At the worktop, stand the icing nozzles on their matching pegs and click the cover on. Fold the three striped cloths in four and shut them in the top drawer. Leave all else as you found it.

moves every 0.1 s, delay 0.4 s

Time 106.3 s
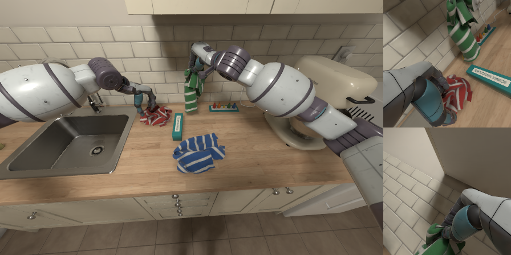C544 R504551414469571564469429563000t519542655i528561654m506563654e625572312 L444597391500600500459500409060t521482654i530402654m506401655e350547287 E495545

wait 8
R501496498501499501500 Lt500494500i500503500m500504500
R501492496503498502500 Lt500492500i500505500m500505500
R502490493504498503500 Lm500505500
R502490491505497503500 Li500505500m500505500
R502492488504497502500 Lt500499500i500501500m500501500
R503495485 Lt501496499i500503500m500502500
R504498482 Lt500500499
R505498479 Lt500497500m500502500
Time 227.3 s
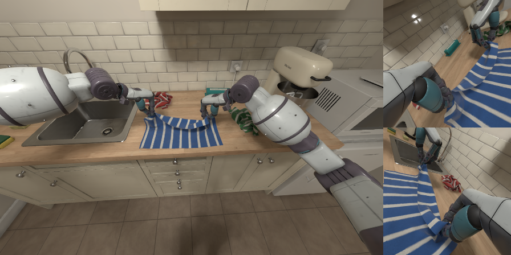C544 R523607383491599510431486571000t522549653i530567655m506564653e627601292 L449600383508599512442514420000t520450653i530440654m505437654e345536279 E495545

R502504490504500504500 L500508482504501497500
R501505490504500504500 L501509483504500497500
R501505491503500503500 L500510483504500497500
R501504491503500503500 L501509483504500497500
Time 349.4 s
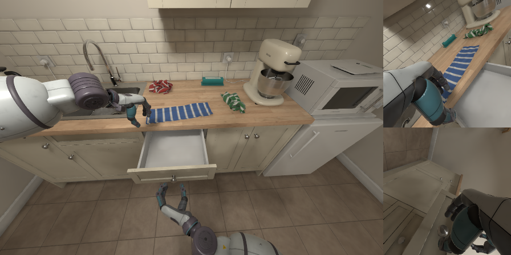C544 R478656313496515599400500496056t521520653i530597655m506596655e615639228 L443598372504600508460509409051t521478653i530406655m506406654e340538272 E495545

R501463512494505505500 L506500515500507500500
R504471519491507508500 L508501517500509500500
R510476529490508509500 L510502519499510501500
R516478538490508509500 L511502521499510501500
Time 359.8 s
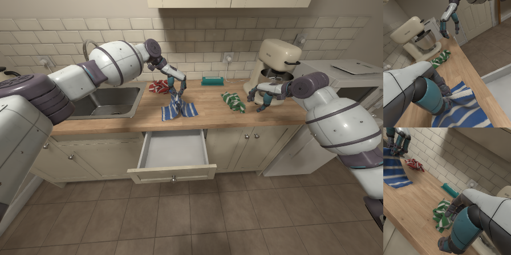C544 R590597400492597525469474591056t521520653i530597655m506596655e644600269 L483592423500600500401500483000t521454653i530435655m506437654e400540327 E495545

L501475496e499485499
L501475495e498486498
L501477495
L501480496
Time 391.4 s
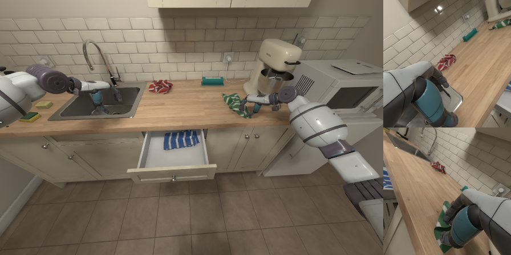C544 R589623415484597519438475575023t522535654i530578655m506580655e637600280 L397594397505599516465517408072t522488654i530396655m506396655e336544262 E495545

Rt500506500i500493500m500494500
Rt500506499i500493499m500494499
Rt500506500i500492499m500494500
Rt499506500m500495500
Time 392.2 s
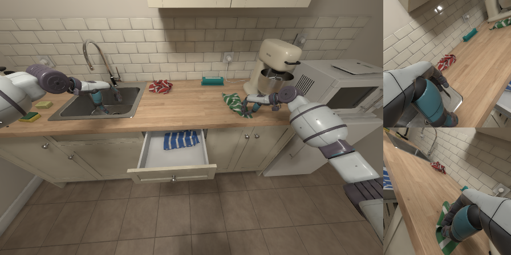C544 R589623415484597519438475575000t522547654i530565655m506568655e637600280 L397594397505599516465517408072t522488654i530396655m506396655e336544262 E495545

Rt502516495i499488496m500497498
Rt503520492i499485494m501495497
Rt503520493
hold
Ri498487495m500496498
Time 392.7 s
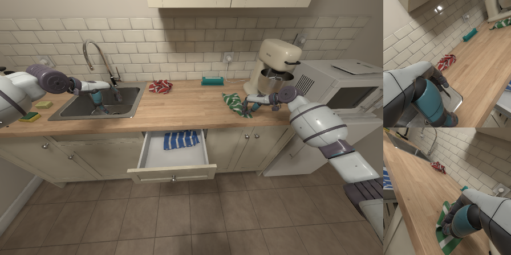C544 R589623415484597519438475575000t520551654i530563655m506563654e637600280 L397594397505599516465517408072t522488654i530396655m506396655e336544262 E495545

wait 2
R500499500
R500497500
R500493501
R500491501
R499490501500501500500
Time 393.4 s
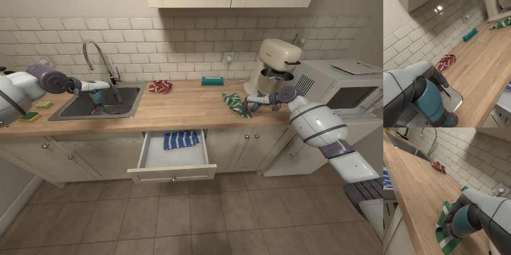C544 R589623415484597519438475575000t519552654i530563655m506562654e637600280 L397595397505599516465517408072t522488654i530396655m506396655e336544262 E495545

R499489501
R498487501
R498486501501501501500t502500500i500502500m500502501
R497485502
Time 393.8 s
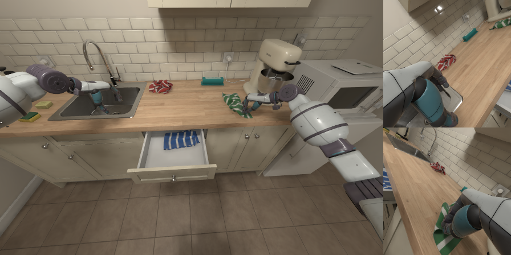C544 R589620415484597519438475575000t519552654i530562655m506562654e638599280 L397594397505599516465517408072t522488654i530396655m506396655e336544262 E495545

R496484503t502499500i501502500
R493482505501501500500t501501499
R491481506i501503500
R489479506501501501500
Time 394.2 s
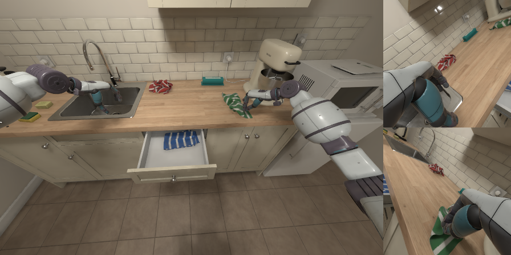C544 R588614416484596520440474575000t519551654i530563655m506563654e638597281 L397595397505599516465517408072t522488654i530396655m506396655e336544262 E495545

R488476507501501501500
R487476507501501501500
R485474508501501501500
R484474509501501501500
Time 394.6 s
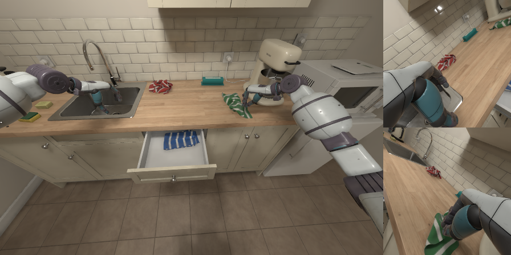C544 R585606418484596522441473576000t519548654i530562655m506564655e637595285 L397595397505599516465517408072t522488654i530396655m506396655e336544262 E495545

R483473510
R484474509501501500500
R484475509
R488479507501501500500
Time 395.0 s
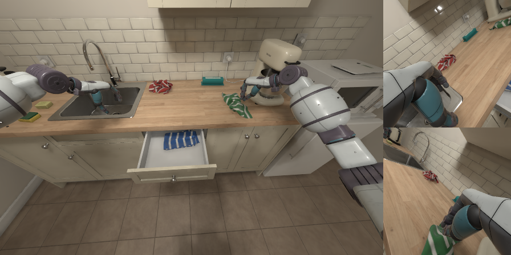C544 R579596422482596523442471576000t519548654i530562655m506564655e634593291 L397594397505599516465517408072t522488654i530396655m506396655e336544262 E495545

R491485505i500504500
R495493502i500504500
Ri500504500
R500500500i501504500
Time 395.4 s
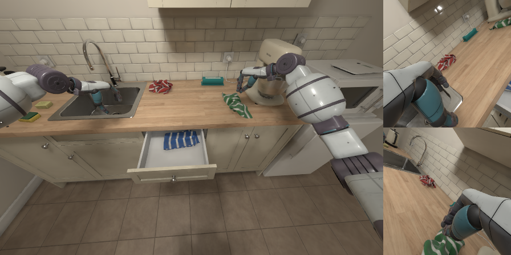C544 R573585426482595524443470577000t519548654i530562655m506564655e630589298 L398595397505599516465517408072t522488654i530396655m506396655e336544262 E495545

Ri501504500
Ri501504500
Ri500504500
Ri500504500
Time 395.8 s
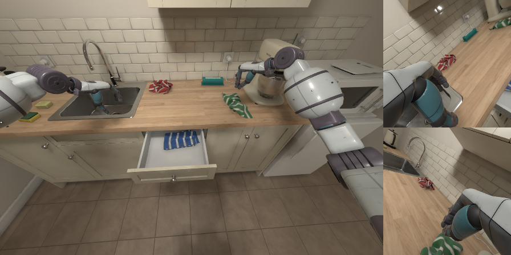C544 R571582426482595525444470577000t519548654i530562655m506564655e629589299 L397595397505599516465517408072t522488654i530396655m506396655e336544262 E495545

Ri500504500
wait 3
Ri501504500
Ri501504500
Rt501502499i501504500
Ri500504500
Ri500504500
Rt501504499i500503500
Ri500503500m500500499
hold
hold
Ri501503500
Ri501503500
Ri501503500
Ri500503500
hold
Ri500504500
Ri501504500
Ri501504500
Ri501504500
Ri500504500
Ri500504500
Ri501507501
R504504499499502500500t501497499i501510501m500505501
R509509498498504500500t501483501i501522502m500518502
R514514497497506499500t501472500i501528500m500527501
R517517497496507498500t501473500i499524500m500520500
R519519496495508497500t501484499i499516499m500516499
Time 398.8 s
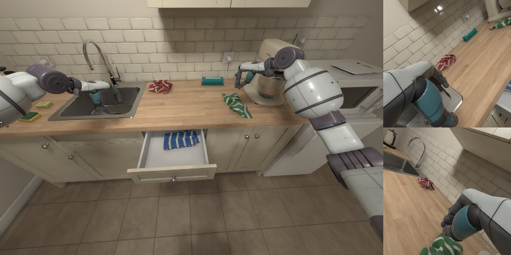C544 R571583426483595525444470578000t519549653i531565656m506565654e630589299 L398595397506599516465517408072t522488654i530396655m506396655e336544261 E495545

R519520496495509497500i499507499
R517520496495509498500
R515519496495509498500
R514519497495509497500
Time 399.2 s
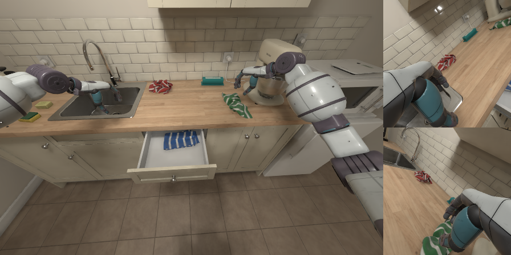C544 R578590425487597521452476584050t521521653i531593656m506590655e632590295 L397594397506599516465517408072t522488654i530396655m506396655e336544262 E495545

R514519497495509497500t501501501i499499500
R512519498495508497500
R511519498495508497500
R509518498495508498500t500501500
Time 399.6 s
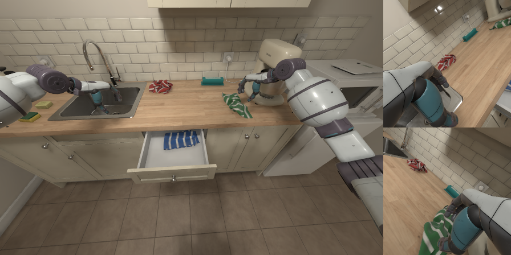C544 R585598423492599515463483591056t521519653i531596655m506595654e635591292 L397594397506599516465517408072t522488654i530396655m506396655e336544262 E495545

R509518498496507498500
R508518498497506498500
R507519498497506499500
R506518499497506499500
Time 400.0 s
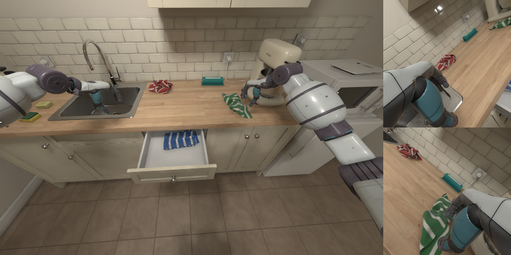C544 R590606421496600508474491596054t522520654i530595655m506595654e635591291 L397595397505599516465517408072t522488654i530396655m506396655e336544262 E495545

R506517499498505499500
R505516499498504499500
R504514499498504499500
R502511499498504500500
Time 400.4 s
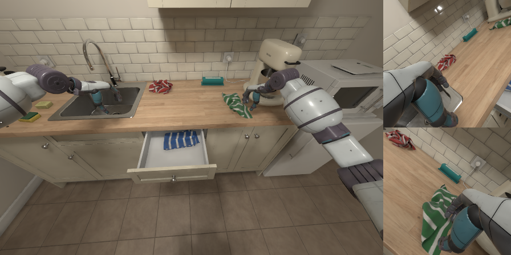C544 R593614421498600504483496598054t522521653i530595655m506595654e635593290 L397594397505599516465517408072t522488654i530396655m506396655e336544262 E495545

R501508500
R501505500499501500500
hold
hold
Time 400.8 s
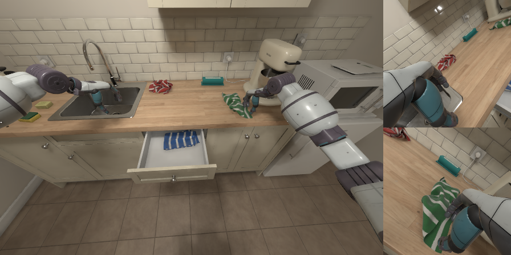C544 R595620420499600501489499599054t522521653i530595655m506595654e634595289 L397595397505599516465517408072t522488654i530396655m506396655e336544262 E495545

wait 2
R500501500
R500503499
R500505499501500499500
R501505498
R501506498
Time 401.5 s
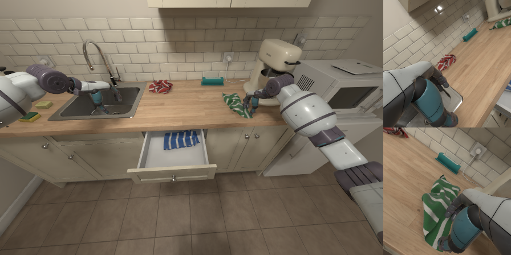C544 R595621420499600500490500599054t522521653i530595655m506595654e634595289 L397595397505599516465517408072t522488654i530396655m506396655e336544262 E495545

R501506498
R500507499i500500499
R500506499
R500505499
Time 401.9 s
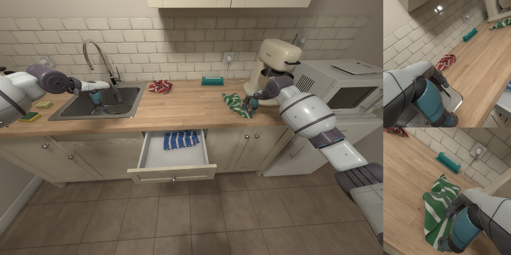C544 R596623419500600501490499599054t522521653i530595655m506595654e634596288 L398595397506599516465517408072t522488654i530396655m506396655e336544262 E495545

R500505499
R500505499499500499500
Ri500500501
hold
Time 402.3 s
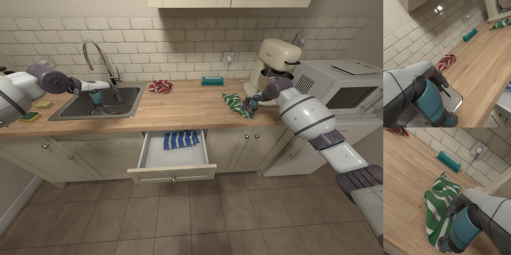C544 R596624419500600501490499599054t522521653i530595654m506595654e634597287 L398594397506599516465517408072t522488654i530396655m506396655e336544262 E495545

hold
Rt500503500i500498500m500498500
Rt500505500i500495500m500495500
hold
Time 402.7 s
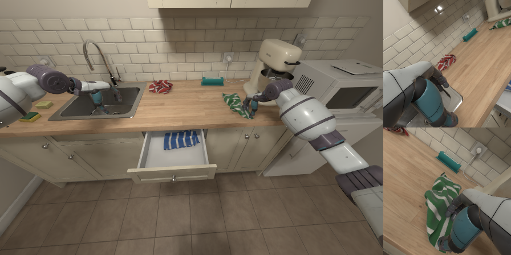C544 R596624419500600502490498599054t522521653i530596655m506595654e635597287 L398595397506599516465517408072t522488654i530396655m506396655e336544262 E495545

Rt500505500m500495500
Rt500504500i500495500m500495500
Rt500504500i500495500m500495500
Rt500504500i500495500m500495500
Rt500504500i500495500m500495500
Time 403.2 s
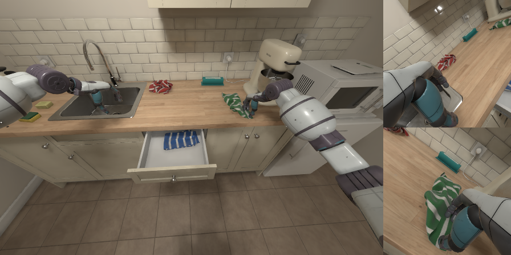C544 R596624419500600502490498599047t522525653i530594655m506591654e635597287 L398595397506599516465517408072t522488654i530396655m506396655e336544262 E495545

Rt500505500i500495500m500495500
Rt500505500i500495500m500495500
Rt500505500i500495500m500495500
Rt500505500i500494500m500495500
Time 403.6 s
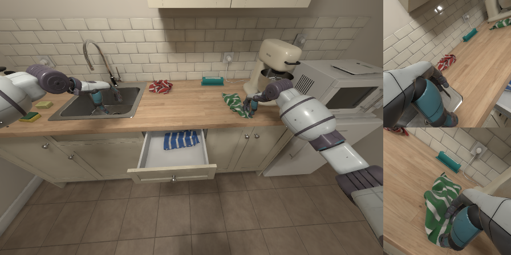C544 R596624419500600502490498599038t522529654i529590655m506585654e635597287 L398595397506599516465517408072t522488654i530396655m506396655e336544262 E495545

Rt500505500i500494500m500495500
Rt499505500i500494500m500495500
Rt499505500i500494500m500495500
Rt500505500i500494500m500495500
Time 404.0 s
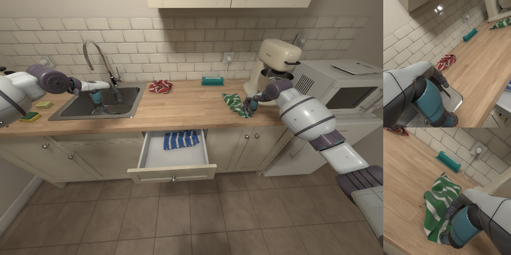C544 R596624419500600502490498599027t522535654i529587655m506579654e635597287 L398595397506599516465517408072t522488654i530396655m506396655e336544262 E495545

Rt500505500i500493500m500495500
Rt500506500i500493500m500495500
Rt500506500i501498500m500495500
Rt500506499m500494499
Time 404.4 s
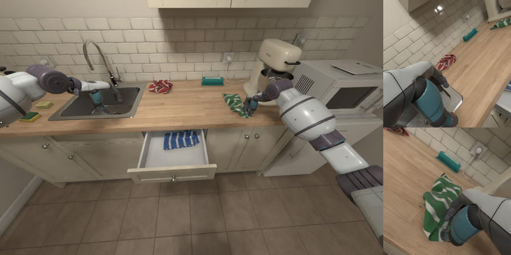C544 R596624419500600502490498599017t521540654i529582655m506574655e635597287 L398595397506599516465517408072t522488654i530396655m506396655e336544262 E495545

Rt500507499i500502499m500494499
Rm500495500
Rt500505500m500495500
Rm500499500
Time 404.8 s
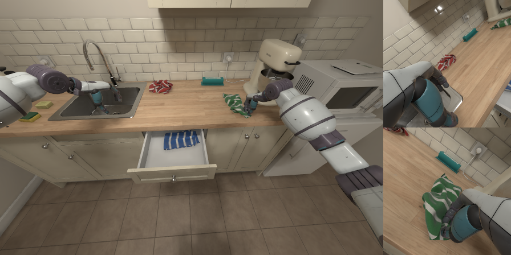C544 R596624419500600502490498599005t522546654i530576655m506567655e635597287 L398594397506599516465517408072t522488654i530396655m506396655e336544262 E495545

Rt500507498i500497500m500498499
Rt501513496i500493499m501496498
Rt501517494i500490498m501493497
Ri500491497
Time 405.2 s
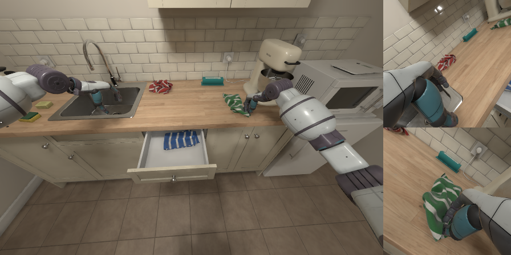C544 R596624419501600501490499599001t522549654i529577654m506563655e635597287 L398594397506599516465517408072t522488654i530396655m506396655e336544262 E495545

hold
hold
hold
hold
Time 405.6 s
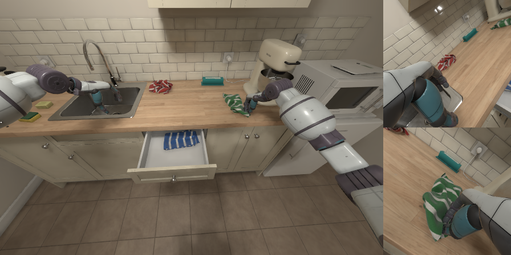C544 R596624419501600501490499599000t522551654i529575654m506564655e635597287 L398594397506599516465517408072t522488654i530396655m506396655e336544262 E495545

R500503500
R500501500
R500497500
R500493500500499501500
R500490500
R500489500500499501500
R499488500501498500500e504493501
